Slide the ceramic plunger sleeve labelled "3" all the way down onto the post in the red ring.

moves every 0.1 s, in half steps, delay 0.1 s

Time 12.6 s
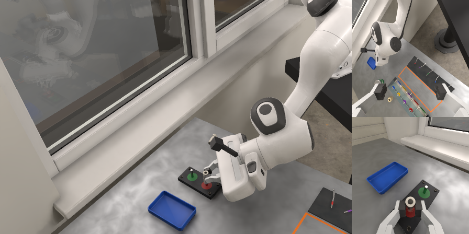C539 R500678402408538497497500600014e610613489 L598614371471579553594535499080e715547402

R500514500
hold
hold
R501502501500500500517
hold
hold
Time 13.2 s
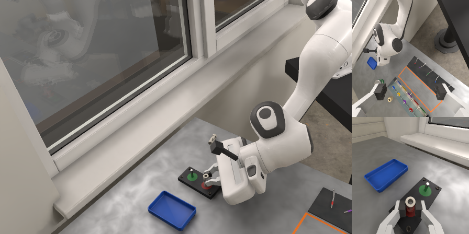C539 R500681402408538497497500600014e610615489 L598614371471579553594535499080e715547402

R500502500
hold
hold
hold
hold
R503498500
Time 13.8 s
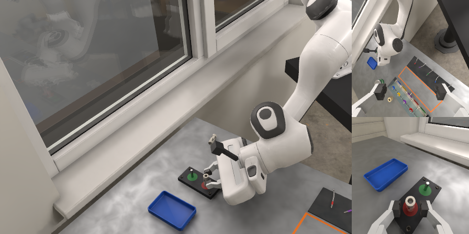C539 R500681402408538497497500600031e610615489 L598614371471579553594535499080e715547402

R514488501
R527474500
R544452498
R552436502
R552422502
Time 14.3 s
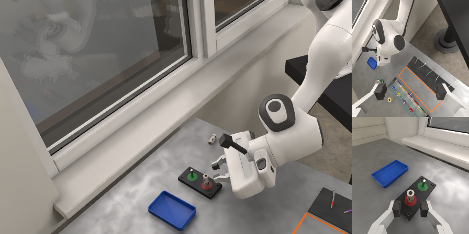C539 R507674402407538496496500600031e616608488 L598614371471579553594535499080e715547402

R541426504
R521454503
R506484500
hold
hold
